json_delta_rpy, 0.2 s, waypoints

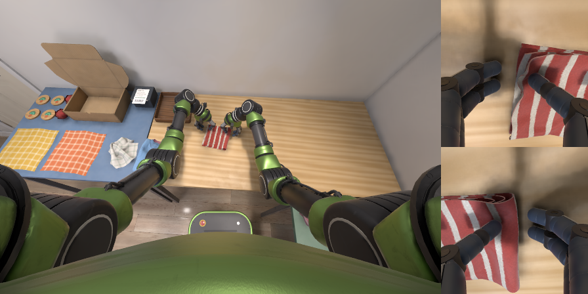R 603 -55 18, 1 7 -100, -20 -98 -7, 29, tips 0 -23 145, 12 23 146, -12 22 146. L 632 85 18, 0 -6 -100, -20 -98 6, 30, tips 0 24 145, 12 -23 146, -12 -23 146. Base. Head 0 63. Camera 95 0 829, 45 0 -89, 0 -100 0

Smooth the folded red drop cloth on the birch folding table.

{"right": {"position": {"x": -0.1, "y": 3.2, "z": -2.8}, "rotation": {"roll": 1.0, "pitch": 0.1, "yaw": 0.0}, "grip": 0.17, "thumb": {"thumb_x": 0.0, "thumb_y": 5.0, "thumb_z": 0.0}, "index": {"index_x": 0.0, "index_y": -4.0, "index_z": 0.0}, "middle": {"middle_x": 0.0, "middle_y": -4.0, "middle_z": 0.0}}, "left": {"position": {"x": -2.0, "y": -4.9, "z": -4.8}, "rotation": {"roll": 0.4, "pitch": 0.1, "yaw": 0.0}, "grip": 0.18, "thumb": {"thumb_x": 0.0, "thumb_y": -5.0, "thumb_z": 0.0}, "index": {"index_x": 0.0, "index_y": 4.0, "index_z": 0.0}, "middle": {"middle_x": 0.0, "middle_y": 4.0, "middle_z": 0.0}}}
